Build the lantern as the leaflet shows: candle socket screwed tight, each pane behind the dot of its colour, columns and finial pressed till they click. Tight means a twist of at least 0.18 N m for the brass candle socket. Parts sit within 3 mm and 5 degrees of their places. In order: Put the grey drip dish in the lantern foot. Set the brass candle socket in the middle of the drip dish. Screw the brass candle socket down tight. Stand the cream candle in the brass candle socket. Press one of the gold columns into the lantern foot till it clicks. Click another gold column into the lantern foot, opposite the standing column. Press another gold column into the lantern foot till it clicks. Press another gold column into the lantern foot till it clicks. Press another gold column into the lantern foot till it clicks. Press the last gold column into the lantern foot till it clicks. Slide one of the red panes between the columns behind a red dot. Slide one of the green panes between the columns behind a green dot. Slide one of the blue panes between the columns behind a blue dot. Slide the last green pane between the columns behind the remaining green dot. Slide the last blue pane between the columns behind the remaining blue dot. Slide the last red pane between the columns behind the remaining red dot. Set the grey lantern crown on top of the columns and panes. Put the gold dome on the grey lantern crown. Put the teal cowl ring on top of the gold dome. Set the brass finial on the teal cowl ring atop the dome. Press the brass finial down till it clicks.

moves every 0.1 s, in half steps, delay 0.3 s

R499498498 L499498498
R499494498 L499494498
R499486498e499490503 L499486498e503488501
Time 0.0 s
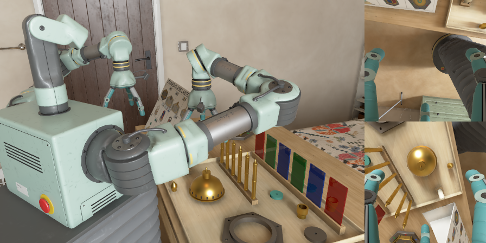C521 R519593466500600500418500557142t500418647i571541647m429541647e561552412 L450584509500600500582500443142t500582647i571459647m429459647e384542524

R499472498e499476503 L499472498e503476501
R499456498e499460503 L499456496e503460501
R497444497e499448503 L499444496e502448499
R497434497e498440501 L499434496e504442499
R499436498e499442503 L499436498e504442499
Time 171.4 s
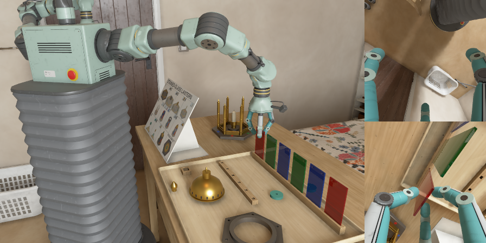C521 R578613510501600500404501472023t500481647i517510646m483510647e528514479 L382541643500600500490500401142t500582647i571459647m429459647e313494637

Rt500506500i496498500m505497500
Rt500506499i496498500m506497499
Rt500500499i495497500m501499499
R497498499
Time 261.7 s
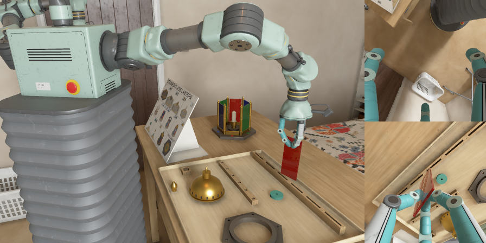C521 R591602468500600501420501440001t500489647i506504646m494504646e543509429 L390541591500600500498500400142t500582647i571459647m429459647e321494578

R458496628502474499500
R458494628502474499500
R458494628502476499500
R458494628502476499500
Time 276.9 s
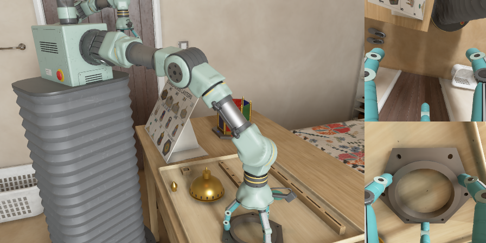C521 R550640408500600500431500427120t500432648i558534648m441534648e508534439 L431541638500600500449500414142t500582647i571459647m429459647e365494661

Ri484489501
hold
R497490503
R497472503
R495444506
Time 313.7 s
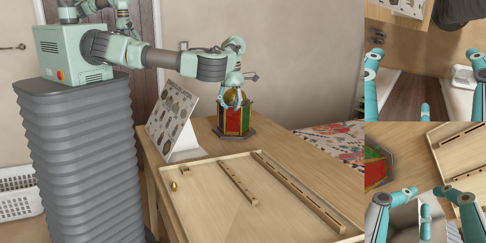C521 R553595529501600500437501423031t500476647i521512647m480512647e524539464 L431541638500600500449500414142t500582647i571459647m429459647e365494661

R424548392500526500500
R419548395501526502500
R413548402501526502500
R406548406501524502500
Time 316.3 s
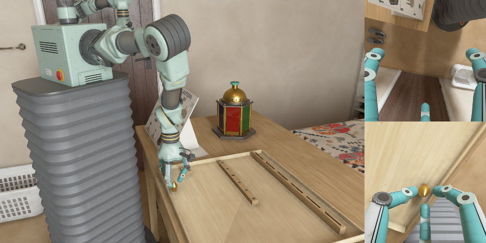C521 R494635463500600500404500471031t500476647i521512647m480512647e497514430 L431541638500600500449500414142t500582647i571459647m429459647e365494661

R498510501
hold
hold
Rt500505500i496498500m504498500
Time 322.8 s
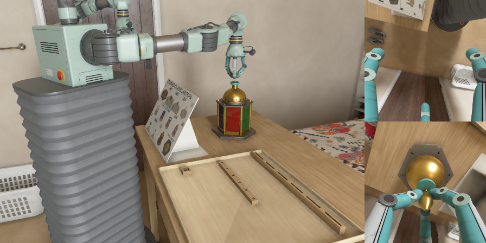C521 R566574592500600500404500472013t500486645i513508645m487508645e526524534 L431541638500600500449500414142t500582647i571459647m429459647e365494661

R495500497
R495504497
R497506497
R497508497
R497506497
R495508497
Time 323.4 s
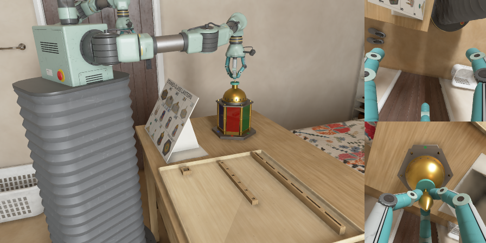C521 R566574592500600500404500471013t500486645i513508645m487508645e526525534 L431541638500600500449500414142t500582647i571459647m429459647e365494661

R497506497
R497506499
R497506499
R496506499
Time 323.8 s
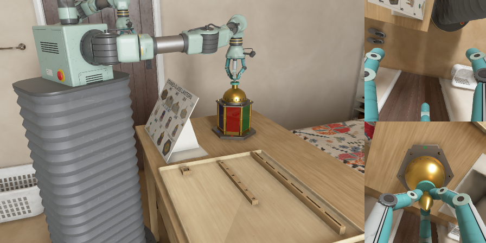C521 R566576592500600500404500472013t500486645i513508645m487508645e527526533 L431541638500600500449500414142t500582647i571459647m429459647e365494661

R495504497
hold
hold
hold
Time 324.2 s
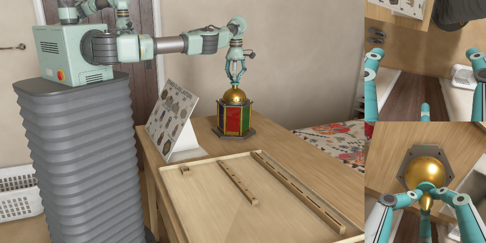C521 R566577592500600500404500472011t500487645i512508645m488507644e527527534 L431541638500600500449500414142t500582647i571459647m429459647e365494661

R497494497t500516491i477486484m521489486
R495490497
hold
hold
hold
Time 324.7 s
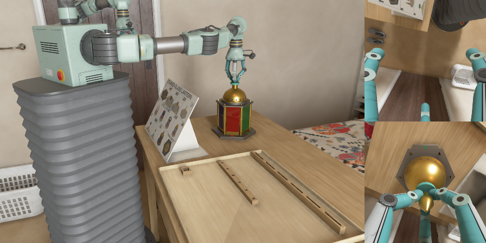C521 R566577592500600500404500472011t500487645i512508645m488507644e527527533 L431541638500600500449500414142t500582647i571459647m429459647e365494661

hold
R499496498
R502496499
hold
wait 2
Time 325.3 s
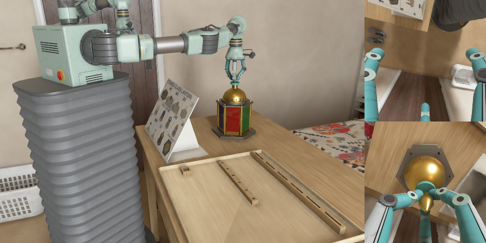C521 R566577592500600500404500472011t500487645i512507645m488507644e527526534 L431541638500600500449500414142t500582647i571459647m429459647e365494661

hold
R495500497
R495504497
R495508497
R497508497
hold
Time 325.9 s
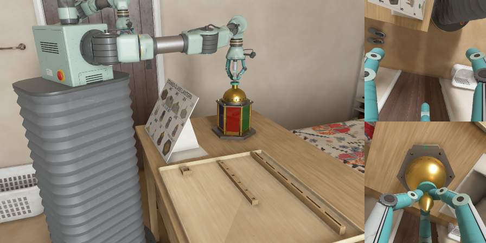C521 R566577592500600500404500471011t500487645i512507645m488507644e526527534 L431541638500600500449500414142t500582647i571459647m429459647e365494661

hold
hold
hold
R495494497
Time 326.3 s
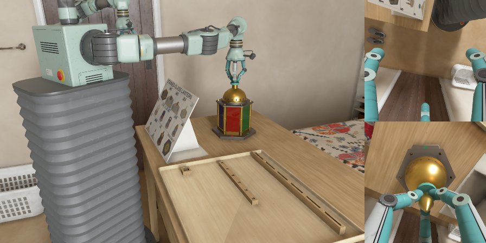C521 R566578592500600500404500472011t500487645i512507645m489507644e526527534 L430541638500600500449500414142t500582647i571459647m429459647e365494661

Rt500512494i482489489m516492491
R495492497t500504498i494496497m506497497
Rt500499500i501500500m499500500
Rt500498500i502501500m498501500
R497496499t500497500i502502500m498501500
Rt500497500i503502500m497502500
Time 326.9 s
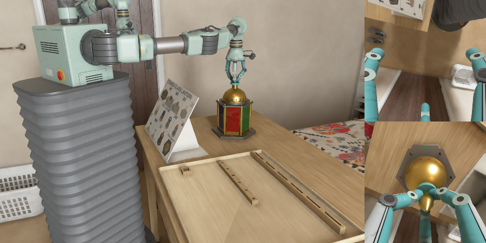C521 R566578592500600500404500472013t500486645i513508645m488507645e526527534 L431541638500600500449500414142t500582647i571459647m429459647e365494661

Rt500494500i504502500m495503500
Rt500495501i504502501m495503501
Rt500496501
hold
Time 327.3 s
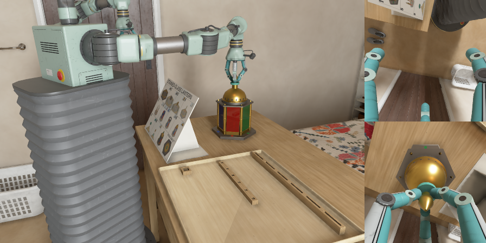C521 R566578592500600500404500471019t500483645i516509646m485508645e526527534 L431541638500600500449500414142t500582647i571459647m429459647e365494661

Rt500498501m499501501
R497492497
R497486497
R497480497
R495480497
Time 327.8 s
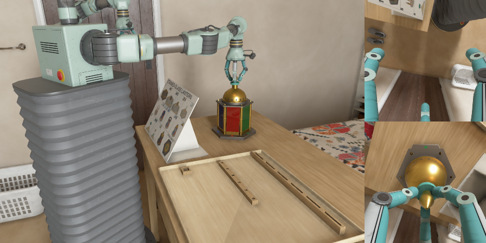C521 R566578592500600500404500471030t500477647i519511646m480512646e526527534 L431541638500600500449500414142t500582647i571459647m429459647e365494661

R495484497
hold
hold
Rt500505500i497498500m504498500
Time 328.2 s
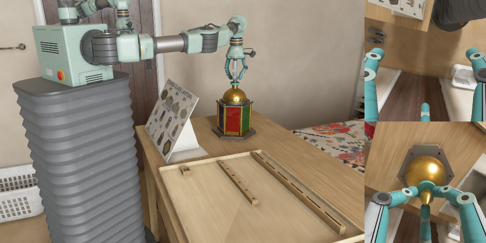C521 R566575592500600500404500472030t500477647i520511646m480512647e526525534 L431541638500600500449500414142t500582647i571459647m429459647e365494661

R497498497502500499500t500506500i496498500m504497500
Rt500506500i496498500m505497500
Rt500505500i496497500m505497500
Rt500503498i496497498m504498498
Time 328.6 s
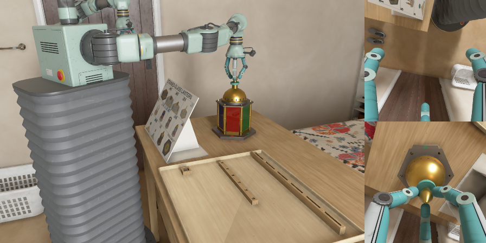C521 R566575592500600500404500472026t500479647i518511647m482511647e526525534 L431541638500600500449500414142t500582647i571459647m429459647e365494661

Rt500510495i487492493m512493493
Rt500516491i480488487m519489487
R497496499t500518490i478487485m521488486
hold
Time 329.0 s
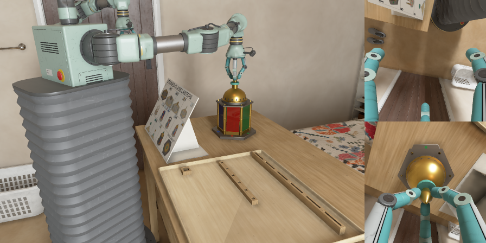C521 R566575592500600501404500472019t500483647i516509647m485509646e527525533 L431541638500600500449500414142t500582647i571459647m429459647e365494661

R497498499t500514493i482490489m517491490
R495502497
R495506497
R497506497m517490490
Rt500515492i481489488m518490489
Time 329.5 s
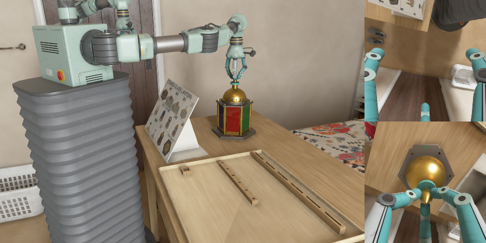C521 R566575592500600501404500472018t500484646i516509646m486508646e527525534 L431541638500600500449500414142t500582647i571459647m429459647e365494661

Rt500517491i478487486m520488487
R497500499t500519490i476486484m523487485
R497496499t500520489i475485483m524486484
R497492499
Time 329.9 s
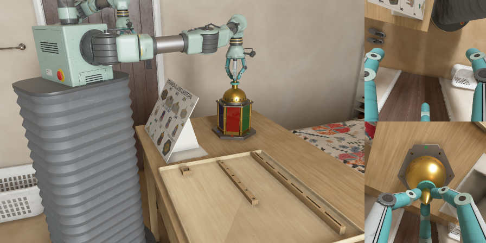C521 R566575592500600501404500472018t500484646i516509646m486508646e527526533 L430541638500600500449500414142t500582647i571459647m429459647e365494661

hold
R497490497t500514493i481489489m517490490
Ri482489490
Rm517491490
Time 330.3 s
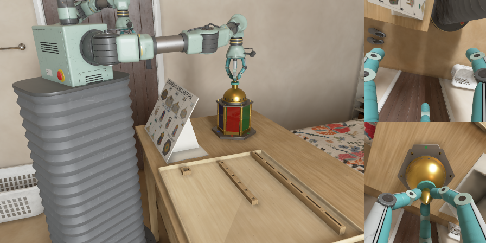C521 R566575592500600500404500471018t500484646i515509646m486508646e526526534 L431541638500600500449500414142t500582647i571459647m429459647e365494661

R495494497t500514493
hold
hold
hold
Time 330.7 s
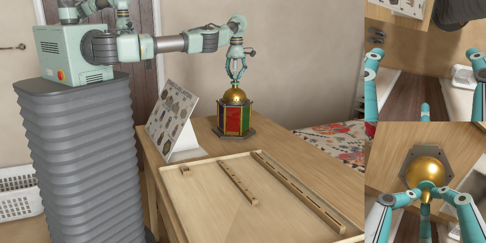C521 R566575592500600501404500472018t500484646i516509646m486509646e527525533 L431541638500600500449500414142t500582647i571459647m429459647e365494661

hold
R495492497
hold
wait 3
R495496497
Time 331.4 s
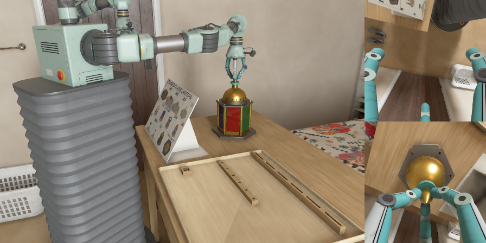C521 R566575592500600501404500471018t500484646i516509646m486509646e527525533 L431541638500600500449500414142t500582647i571459647m429459647e365494661

R495498497t500510495i485492492m513493493
Rt500504499i495497498m504497498
Rt500499500i501500500m499500500
Rt500498500i502501500m499501500
Rt500497499i503501499m498502499
Rt500496499i503502499m497502499
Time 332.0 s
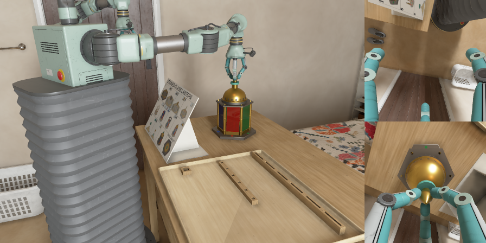C521 R566575592500600501404500472020t500483647i516509646m485509646e527525533 L431541638500600500449500414142t500582647i571459647m429459647e365494661

Rt500494500i504502500m495503500
R497500499i503502501
hold
Rm498501501
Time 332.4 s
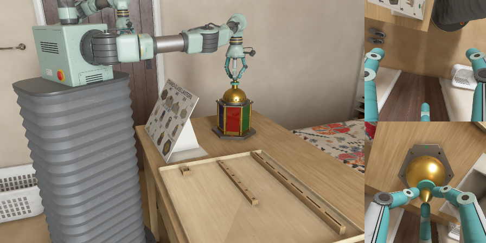C521 R566575592500600501404500472027t500479646i520511646m482511645e527525533 L430541638500600500449500414142t500582647i571459647m429459647e365494661

hold
hold
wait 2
R497498497
hold
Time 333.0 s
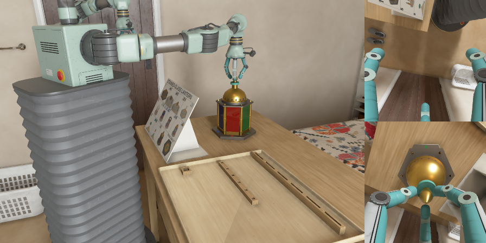C521 R566575592500600501404500472035t500475646i522513647m478513647e527525534 L431541638500600500449500414142t500582647i571459647m429459647e365494661

hold
R497480497
R497462497
R496444495
R493436492t500495500i504502500m496502500
R486434469t500487500i511506500m489506500
R480436441i510506500
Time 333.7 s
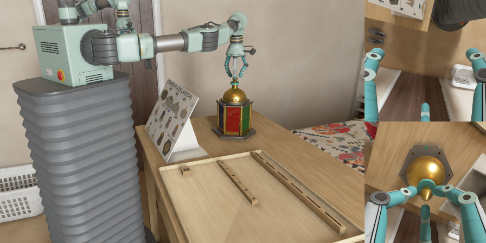C521 R566571592500600501404500472035t500475646i522513647m478513647e526522534 L431541638500600500449500414142t500582647i571459647m429459647e365494661

R470456411
R464476392
R460492385
R459498383
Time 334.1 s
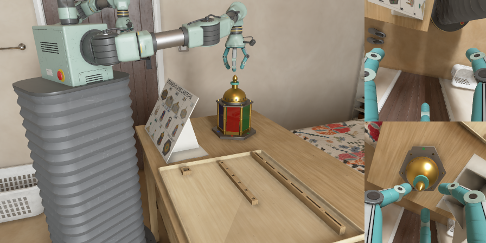C521 R564561585501600501404501471058t500463646i532518647m468518647e529517524 L430541638500600500449500414142t500582647i571459647m429459647e365494661

R460498385
R461500389
R466498404
R472498425
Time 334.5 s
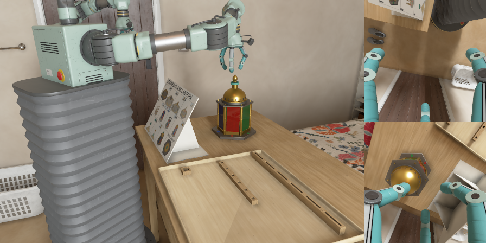C521 R558560568501600501404501472060t500462646i533519647m467519647e532519507 L431541638500600500449500414142t500582647i571459647m429459647e365494661

R482496455
R489498478
hold
hold
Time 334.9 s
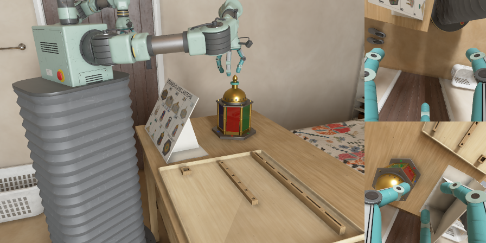C521 R553560552500600501404501472060t500462646i533519647m467519647e531521487 L431541638500600500449500414142t500582647i571459647m429459647e365494661

hold
hold
hold
hold
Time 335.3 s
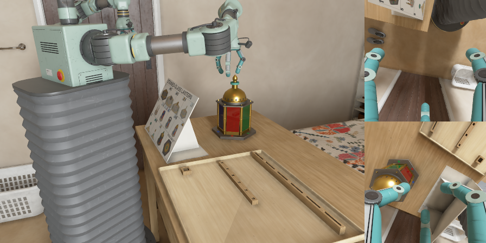C521 R553560552500600501404500472060t500462646i533519647m467519647e531521487 L431541638500600500449500414142t500582647i571459647m429459647e365494661

R498496501
hold
hold
hold
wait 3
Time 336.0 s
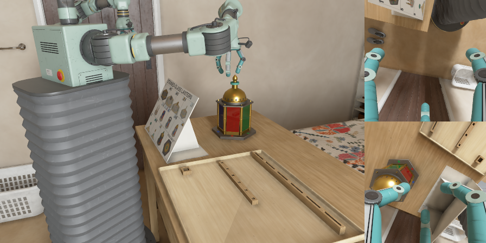C521 R553560552500600501404500472060t500462646i533519647m467519647e531521487 L431541638500600500449500414142t500582647i571459647m429459647e365494661

hold
hold
hold
hold
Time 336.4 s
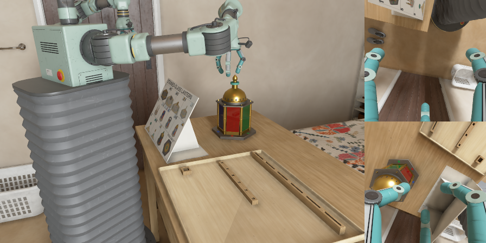C521 R553560552500600501404500472060t500462646i533519647m467519647e531521487 L431541638500600500449500414142t500582647i571459647m429459647e365494661

hold
hold
hold
hold
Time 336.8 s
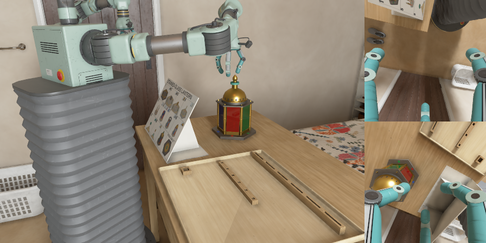C521 R553560552500600501404500472060t500462646i533519647m467519647e531521487 L431541638500600500449500414142t500582647i571459647m429459647e365494661

done
